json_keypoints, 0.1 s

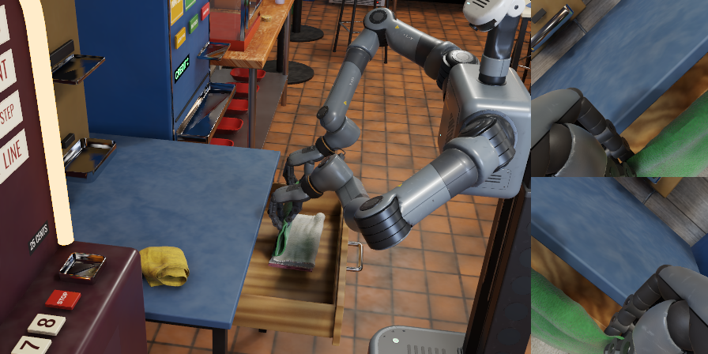R 505 -157 770, 12 0 -99, 99 2 12, 1, tips 16 37 124, 24 54 126, 6 55 125, -13 48 121. L 522 39 768, 11 0 -99, -98 15 -11, 0, tips 17 -35 124, 24 -52 125, 6 -52 124, -13 -48 121. Base. Camera 403 1497 1705, 10 -87 -48, -99 -14 3
{"right": {"points": [490.5, -156.8, 888.6, 494.6, -156.7, 768.2, 515.4, -156.4, 770.8], "thumb": [15.9, 36.8, 124.3], "index": [24.0, 53.6, 125.5], "middle": [5.6, 55.1, 125.0], "ring": [-12.6, 47.9, 121.0]}, "left": {"points": [508.0, 38.9, 887.2, 511.7, 40.4, 766.9, 531.7, 37.4, 769.2], "thumb": [16.8, -35.3, 124.0], "index": [23.9, -52.3, 125.5], "middle": [5.6, -51.9, 124.4], "ring": [-12.6, -47.6, 121.3]}, "base": [0.0, 0.0, 0.000]}

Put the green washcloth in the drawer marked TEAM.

{"right": {"points": [485.8, -157.0, 879.5, 489.5, -156.9, 759.1, 509.4, -156.8, 761.4], "thumb": [21.7, 73.8, 105.9], "index": [22.0, 31.2, 114.6], "middle": [5.6, 44.5, 119.9], "ring": [-12.3, 47.1, 120.6]}, "left": {"points": [504.1, 38.0, 878.7, 507.0, 39.5, 758.3, 526.6, 36.4, 760.4], "thumb": [22.0, -70.6, 106.6], "index": [21.8, -29.4, 114.2], "middle": [5.6, -42.0, 119.0], "ring": [-12.6, -48.0, 121.3]}}
